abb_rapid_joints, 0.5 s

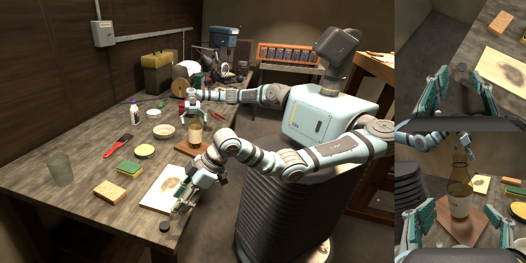R joints 14 68 64 134 -95 -88, 377 -400 122, 32 88 -34, 94 -34 0, 99. L joints 66 -18 57 -6 -90 -4, 637 39 127, 53 -15 -84, -28 -96 0, 50. Torso joints 79. Camera 801 452 614, -40 -77 -49, -90 44 3
T_ROB_R: MoveAbsJ [14.2,68.0,64.4,134.4,-94.7,-87.7], vmax, fine, tool0;
T_ROB_R: g_MoveTo 99.5;
T_ROB_L: MoveAbsJ [66.4,-17.9,56.5,-6.1,-90.5,-3.9], vmax, fine, tool0;
T_ROB_L: g_MoveTo 49.8;
Set_torso [79.5];

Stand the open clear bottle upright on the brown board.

T_ROB_R: MoveAbsJ [19.5,68.6,55.8,132.2,-102.8,-89.5], vmax, fine, tool0;
T_ROB_L: MoveAbsJ [66.4,-17.9,56.4,-6.2,-90.5,-3.8], vmax, fine, tool0;
